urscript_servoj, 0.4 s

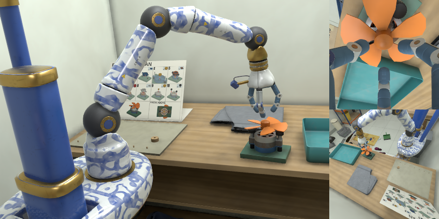R joints 28 34 -22 81 13 62 -58, 461 -375 170, 7 -8 -99, 99 12 6, 44, tips 0 -31 146, 26 15 146, -26 15 146. Torso joints 483. Base. Camera -686 -712 595, 80 52 -32, 51 -85 -10
servoj([0.4942, 0.5848, -0.3804, 1.4051, 0.2234, 1.0864, -1.0155])
rq_move(177)
set_thumb([0.000, -0.031, 0.146])
set_index([0.026, 0.015, 0.146])
set_middle([-0.026, 0.015, 0.146])
set_torso([0.483])
set_base([0.000, 0.000, 0.0000])

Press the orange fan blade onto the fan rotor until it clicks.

servoj([0.4281, 0.3487, -0.3986, 1.7047, 0.2000, 0.7410, -1.0237])
rq_move(130)
set_thumb([0.000, -0.043, 0.146])
set_index([0.037, 0.021, 0.146])
set_middle([-0.037, 0.021, 0.146])
set_base([0.000, 0.000, -0.0002])
